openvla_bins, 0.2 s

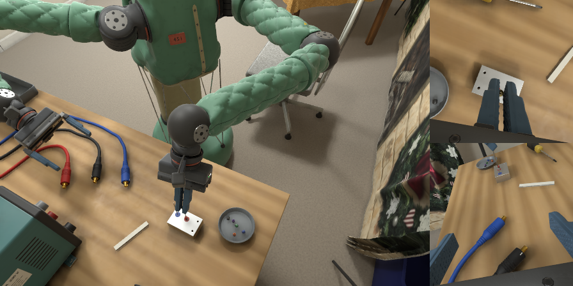R -386 16 732, 83 55 6, -46 75 -46, 110. L -77 149 642, -12 89 45, -94 -24 23, 7. Camera 704, -4 -61 -79

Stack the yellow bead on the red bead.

128 128 128 128 128 128 255 128 131 133 128 128 128 10
